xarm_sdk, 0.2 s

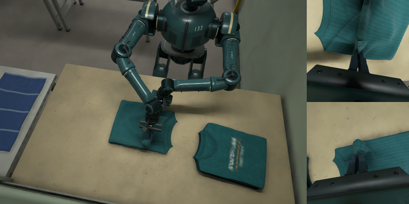R 641 -86 893, 39 -1 -92, -1 -100 1, 7. L 460 -87 893, 10 -23 -97, -1 -97 23, 5. Base. Camera 985 -3 1934, -47 -9 -88, -20 98 1
right.set_servo_cartesian([640.6, -86.4, 893.3, 179.7, -22.7, -0.2])
right.set_gripper_position(52)
left.set_servo_cartesian([460.4, -87.1, 893.3, 166.6, -5.6, 0.7])
left.set_gripper_position(37)
base.move(0.0, 0.0, 0.0)

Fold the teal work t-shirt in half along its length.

right.set_servo_cartesian([638.2, -103.3, 893.3, 179.7, -22.7, -0.3])
right.set_gripper_position(51)
left.set_servo_cartesian([456.7, -103.3, 893.2, 166.4, -5.6, 0.7])
left.set_gripper_position(0)
base.move(2.7, 15.1, 0.1)
